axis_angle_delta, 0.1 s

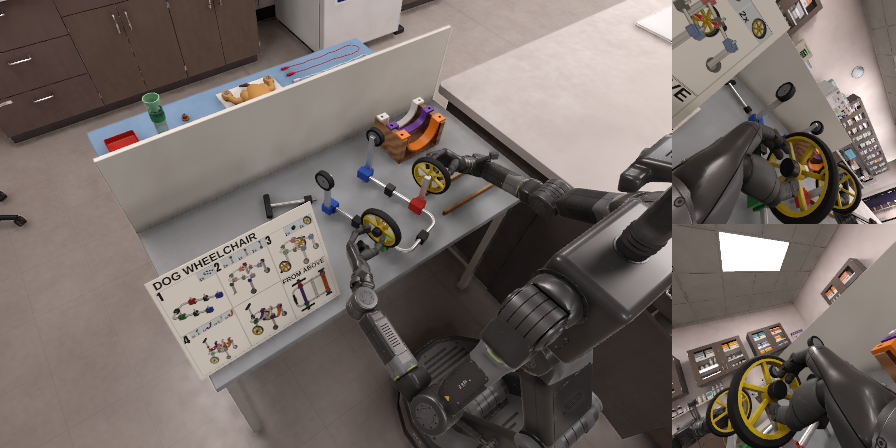R 553 -100 159, -27 96 0, 81 23 55, 36, tips 15 21 124, 23 73 126, 6 72 125, -10 41 66, -22 39 59. L 461 225 162, 27 -96 0, -96 -27 9, 37, tips 15 -21 124, 24 -73 126, 6 -72 126, -10 -40 66, -21 -39 59. Base. Camera -42 749 1179, 47 -36 -81, -57 -82 3

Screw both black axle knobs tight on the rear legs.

right position: 0.0 0.0 0.0; rotation: -0.83 0.56 -0.01 0.1; gripper: 2.7; thumb: 0.0 0.5 0.0; index: 0.0 -0.5 -0.1; middle: 0.0 -0.4 0.0; ring: 0.0 -0.1 0.1; little: 0.0 0.0 0.0
left gripper: 3.7; thumb: 0.0 0.1 0.0; index: 0.0 0.0 0.0; middle: 0.0 0.0 0.0; ring: 0.0 0.0 -0.1; little: 0.0 0.0 0.0
base: 0.0 0.0 0.0
